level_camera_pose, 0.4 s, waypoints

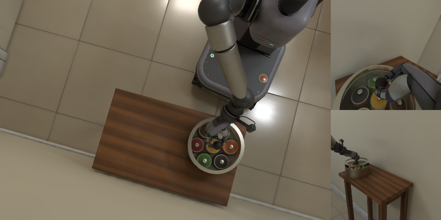R 176 1261 22, 14 76 -63, -98 0 -22, 14, tips 12 20 104, 13 56 105, 6 38 52, -8 36 48. Base. Camera 1388, 0 99 11, 100 0 0
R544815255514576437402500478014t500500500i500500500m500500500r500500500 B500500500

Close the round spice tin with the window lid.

R544821255515575436402501478000t502519495i503482494m500500501
